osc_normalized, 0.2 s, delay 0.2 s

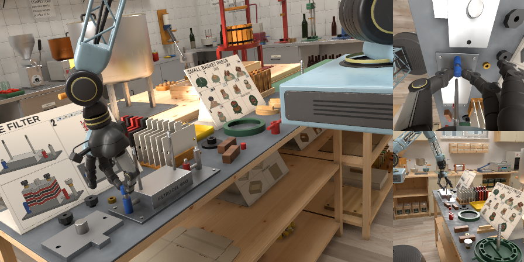R 576 352 92, 3 -17 -99, 100 3 3, 14, tips 0 -22 175, 30 95 176, 0 15 177, -30 96 176. Base. Camera -153 819 472, 65 -69 -30, -75 -65 -13

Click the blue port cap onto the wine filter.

[-0.003, 0.004, -0.032, 0.000, 0.000, 0.000, 0.99, 0.000, 0.000, 0.000, 0.000, 0.000, 0.000, 0.000, 0.000, 0.000, 0.000, 0.000, 0.000, 0.000, 0.000, 0.000]
